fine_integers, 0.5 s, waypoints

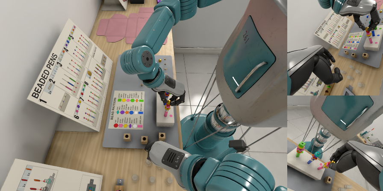R 361 98 174, 1 0 -100, -99 11 -1, 8, tips 15 34 124, 23 55 125, 6 58 125. L 393 312 212, 0 -1 -100, -86 51 0, 13, tips 17 -27 106, 17 -66 107, 6 -44 74. Base. Camera 438 398 660, 2 -55 -84, -100 -3 -1
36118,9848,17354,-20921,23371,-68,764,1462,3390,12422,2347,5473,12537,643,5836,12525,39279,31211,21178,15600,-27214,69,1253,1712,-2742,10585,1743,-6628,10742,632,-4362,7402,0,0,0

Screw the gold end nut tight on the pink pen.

36121,9740,17312,-6044,30807,-66,0,1636,4352,12164,2252,5037,12392,649,5332,12318,39301,31127,21194,15600,-27216,51,1306,1682,-2753,10567,1740,-6619,10733,631,-4377,7347,1,0,0
